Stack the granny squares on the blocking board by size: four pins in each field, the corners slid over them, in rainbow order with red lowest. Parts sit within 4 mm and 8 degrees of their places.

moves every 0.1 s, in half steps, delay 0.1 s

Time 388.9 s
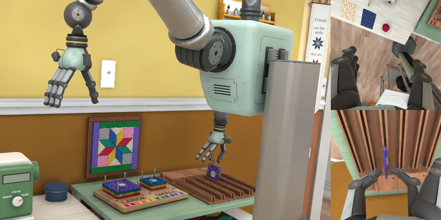C508 R569627739497600497418496443018t500481645i523602629m500517646r477602629e626530700 L437538536501600499562500578126t500576645i523426647m500426647r477426647e478446477

hold
R502506499
R502514499
R502526499
R500536500
R499540498
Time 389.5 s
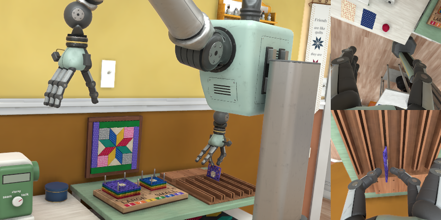C508 R569633739497600497418496443018t500481645i523602629m500517646r477602629e624533699 L437538535501600499562500578126t500576645i523426647m500426647r477426647e478446477

R497536497t500501500m500499500
R500524497t500504500m500495500
R500514497
R502506499t500504500m500495500
Rt500504500m500495500
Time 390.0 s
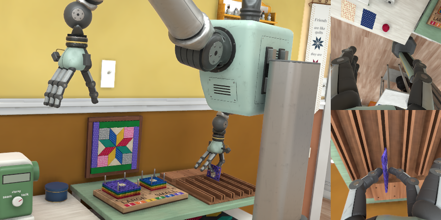C508 R568639739497600497418496443010t500485645i523602629m500512646r477602629e622536698 L437538535501600499562500578126t500576645i523426647m500426647r477426647e478446477

Rt500504500m500495500
R500498497t500504500m500495500
Rt500504500m500495500
Rt500501499m500496498
Rt500506497i500498502m500489494r500496503
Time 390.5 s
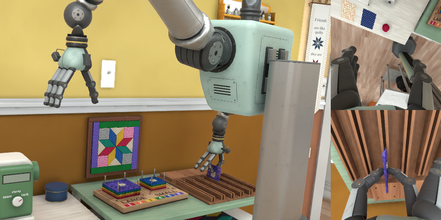C508 R568639739497600497418496443003t500488645i523602629m500508647r477602629e622536698 L437538535501600499562500578126t500576645i523426647m500426647r477426647e478446477

Rt500510495i500494505m500482490r500494505
R502498499t500512495i500492506m500482491r500494505
R502488499i500493506r500494505
R502474499i500494505r500494505
R502460499500502503500i500493504r500493505
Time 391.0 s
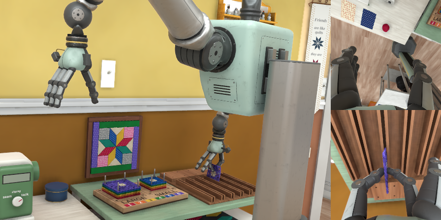C508 R568637739497600497418496443001t500489644i523595636m500507646r477594636e623535699 L437538536501600499562500578126t500576645i523426647m500426647r477426647e478446477

R502450499501506507500r500493504
R502444496503512516500r500493504
R499444493503518523500r500493504
R490452488504520527500r500493504
R478462482504522527500r500493504
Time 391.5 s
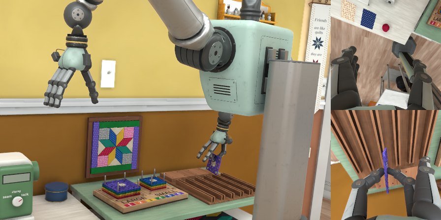C508 R567623738481598501413484453001t500489644i523584643m500507646r477584642e636524697 L437538535501600499562500578126t500576645i523426647m500426647r477426647e478446477

R466478474503522529500
R456490468503522529500
R451498462503522529500
R449502459504522530500
R449504459505524529500
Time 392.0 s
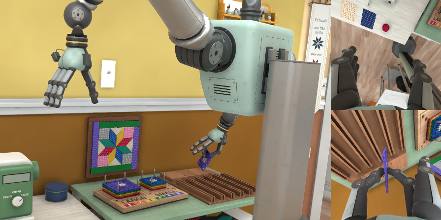C508 R554620729457590511412461472001t500489644i523584643m500507646r477580645e645518694 L437538536501600499562500578126t500576645i523426647m500426647r477426647e478446477

R448504457505524529500
R446502459504522530500
R446504459504522530500
R448504457503522529500
R448504457503522529500
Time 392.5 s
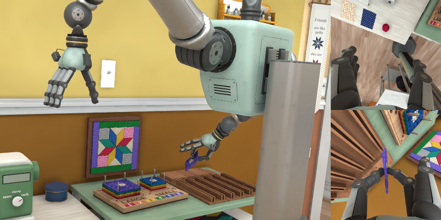C508 R539621719439575525421439490001t500489644i523584643m500507646r477579645e648529687 L437538535501600499562500578126t500576645i523426647m500426647r477426647e478446477

R448504457505524529500
R448504457505524529500
R446504456504522527500
R445504457505524529500
R446504459505524529500
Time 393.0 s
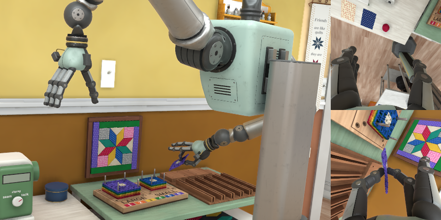C508 R523622708429556543440420503001t500489644i523584643m500507646r477579645e646552669 L437538535501600499562500578126t500576645i523426647m500426647r477426647e478446477

R445504457503522529500
R445504457504522530500
R446504459505522529500
R446504459504524527500
R446504459503524529500
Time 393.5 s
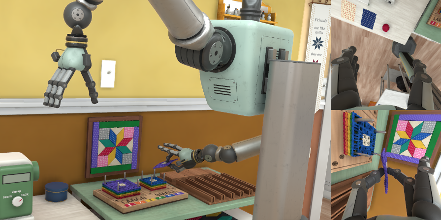C508 R508623697428534561465407511001t500489644i523584643m500507646r477579645e630572645 L437538535501600499562500578126t500576645i523426647m500426647r477426647e478446477

R450506461504522527500
R454510465504522527500
R470518478503520523500
R486526489502514519500
R499522496502508512500
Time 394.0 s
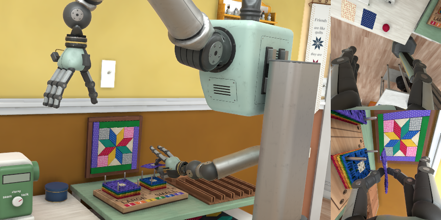C508 R497627690435516575490401512001t500489644i523584643m500507646r477579645e611580628 L437538535501600499562500578126t500576645i523426647m500426647r477426647e478446477

R503512500
R504504502498502501500
hold
hold
hold
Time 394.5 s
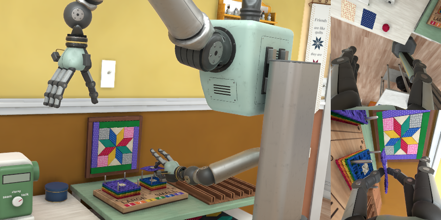C508 R497628690436515576492401513001t500489644i523584643m500507646r477579645e609581626 L437538535501600499562500578126t500576645i523426647m500426647r477426647e478446477

hold
hold
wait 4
R504498502
hold
hold
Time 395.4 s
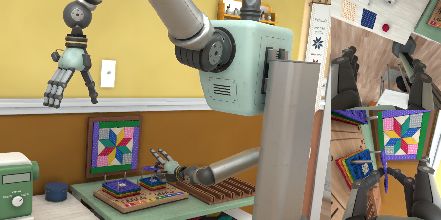C508 R498628690436515576492401513001t500489644i523584643m500507646r477579645e609581627 L437538535501600499562500578126t500576645i523426647m500426647r477426647e478446477

hold
R501498502497500497500
R501498502495500494500
R501502502495500494500
R503508500496500495500
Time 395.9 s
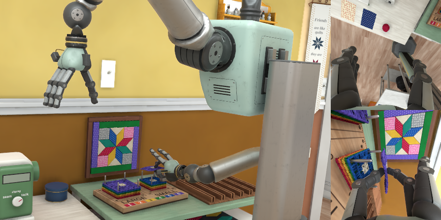C508 R498629690437520575488402516001t500489644i523584643m500507646r477579645e610581627 L437538535501600499562500578126t500576645i523426647m500426647r477426647e478446477

R503512500
R503516500
R503516500
R504516499
R504514499
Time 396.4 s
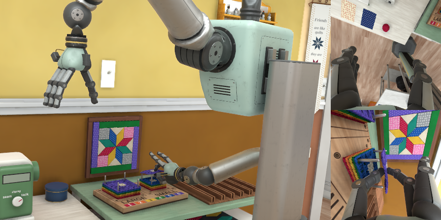C508 R498633690437521575487402516001t500489644i523584643m500507646r477579645e608581627 L437538535501600499562500578126t500576645i523426647m500426647r477426647e478446477

R503514500497500500500
R501510502493500495500
R503506500491500492500
R503502500493500495500
R503500500497500497500
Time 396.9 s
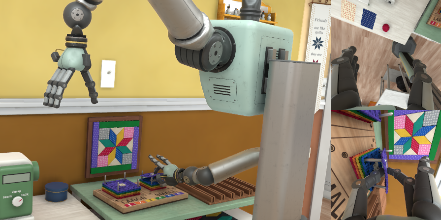C508 R498636690438527574483404521001t500489644i523584643m500507646r477579645e608581627 L437538535501600499562500578126t500576645i523426647m500426647r477426647e478446477

R503500500499500498500
hold
hold
hold
R500498500496500498500t500508497i500504497m500487494r500499500
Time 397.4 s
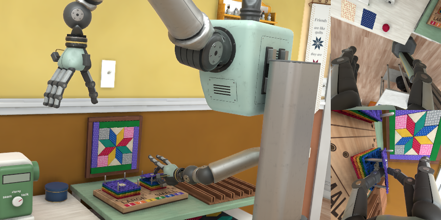C508 R498636690438528574483404522001t500489644i523584643m500508646r477579645e608581627 L437538535501600499562500578126t500576645i523426647m500426647r477426647e478446477

R498498501491500492500t500503499i500501499m500495498
R498498504486500489500t500499500i500501500m500501500r500501500
R498498504483498485500r500501500
R498498504479498484500t500499500
R500498503479500484500t500499500m500500499
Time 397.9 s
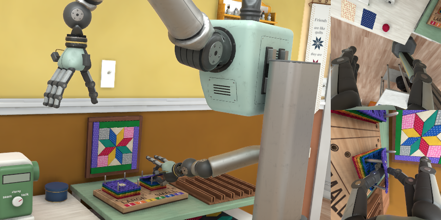C508 R497636691442547567470412536005t500488644i523584643m500509646r477580645e610581629 L437538535501600499562500578126t500576645i523426647m500426647r477426647e478446477

R504498499481500482500t500496500i500504498m500504500r500504498
R509500492482500484500t500493500i500508495m500508500r500510494e502498509
R517500483484500487500t500492500i500509494m500508500r500513492
R523500474488500492500t500496500i500512491m500505500r500513492
R525500474493500495500t500499500i500509493r500513491
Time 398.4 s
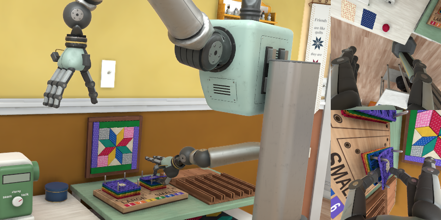C508 R500636687449562559460422548018t500481644i523593638m500517646r477592638e612580629 L437538535501600499562500578126t500576645i523426647m500426647r477426647e478446477

R521498478i500505496r500510492
R513498487i500504497
Ri500504497r500504497
Rr500503498
Ri500504496r500504496
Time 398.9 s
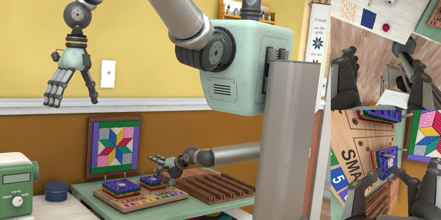C508 R502636684449563559460422548018t500481644i523598633m500517646r477601631e614580628 L437538535501600499562500578126t500576645i523426647m500426647r477426647e478446477

R503498500r500502498
R507492497i500504496r500502498
R511482491t500497500i500502498m500503500r500504496
R516466485t500494500m500506500
R519450479t500490500m500509500r500504497
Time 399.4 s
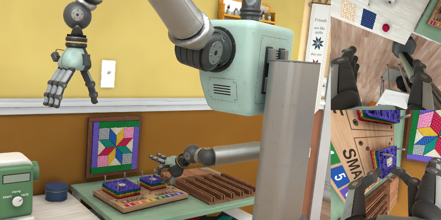C508 R504632682449563559460422548022t500480645i523597634m500519646r477600631e616579626 L437538535501600499562500578126t500576645i523426647m500426647r477426647e478446477

R521434478t500489500i500505495m500511500r500502498
R519426479t500491500r500502498
R516432485
R512446490
R509462492
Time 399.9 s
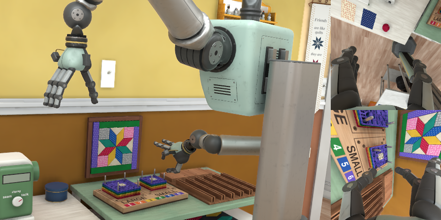C508 R508615677449563559460422548044t500469645i523598633m500530646r477603629e620578623 L437538535501600499562500578126t500576645i523426647m500426647r477426647e478446477

R506478495
Re498500504
hold
hold
hold
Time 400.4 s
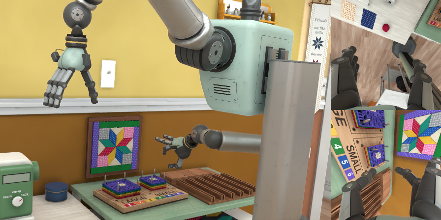C508 R509612677449563559460422549045t500468645i523598633m500530646r477603629e620578623 L437538535501600499562500578126t500576645i523426647m500426647r477426647e478446477

R503498500
hold
hold
hold
hold
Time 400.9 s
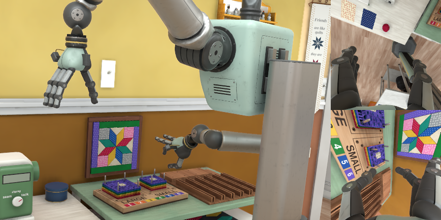C508 R509612677449563559460422548045t500468645i523598633m500530646r477603629e620578623 L437538535501600499562500578126t500576645i523426647m500426647r477426647e478446477

hold
hold
hold
hold
hold
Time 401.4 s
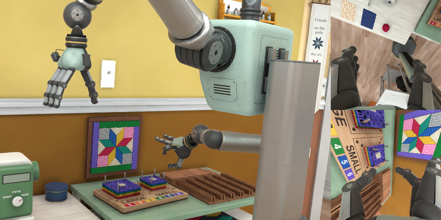C508 R509612677449563559460422548045t500468645i523598633m500530646r477603629e620578623 L437538535501600499562500578126t500576645i523426647m500426647r477426647e478446477

done
